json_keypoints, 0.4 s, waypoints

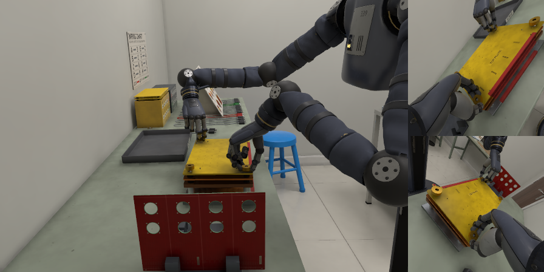R 552 -230 109, 0 -1 -100, -27 96 -1, 15, tips 13 31 124, 24 62 125, 6 61 124, -10 40 61, -21 40 55. L 406 52 108, 0 1 -100, -92 40 1, 16, tips 16 -32 123, 24 -62 124, 6 -63 124, -10 -40 63, -21 -39 57. Base. Camera 456 884 448, 7 -95 -29, -100 -6 -5
{"right": {"points": [552.5, -229.6, 229.1, 557.0, -247.3, 109.2, 547.7, -213.5, 109.0], "thumb": [12.8, 31.3, 123.6], "index": [24.2, 61.9, 125.0], "middle": [5.6, 60.7, 123.7], "ring": [-9.9, 40.1, 61.0], "little": [-20.8, 39.8, 54.8]}, "left": {"points": [406.2, 51.2, 228.0, 389.2, 59.5, 108.2, 421.9, 45.3, 107.8], "thumb": [16.0, -31.8, 123.5], "index": [23.5, -61.9, 124.5], "middle": [5.9, -62.9, 124.2], "ring": [-9.5, -39.8, 62.8], "little": [-21.1, -39.1, 56.6]}, "base": [0.0, 0.0, 0.000]}

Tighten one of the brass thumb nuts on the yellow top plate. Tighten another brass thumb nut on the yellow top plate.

{"right": {"points": [552.4, -229.3, 228.0, 546.1, -237.9, 108.0, 558.3, -220.1, 108.0], "thumb": [17.4, 42.5, 121.0], "index": [22.2, 56.9, 124.0], "middle": [5.9, 58.4, 123.1], "ring": [-9.8, 41.3, 56.5], "little": [-20.9, 40.0, 51.9]}, "left": {"points": [406.2, 51.8, 229.3, 403.0, 62.8, 109.4, 408.9, 42.9, 109.2], "thumb": [17.0, -52.5, 115.6], "index": [22.0, -51.4, 121.5], "middle": [6.0, -52.5, 120.2], "ring": [-9.5, -39.9, 57.8], "little": [-20.7, -39.9, 52.8]}, "base": [-0.4, 0.0, 0.000]}
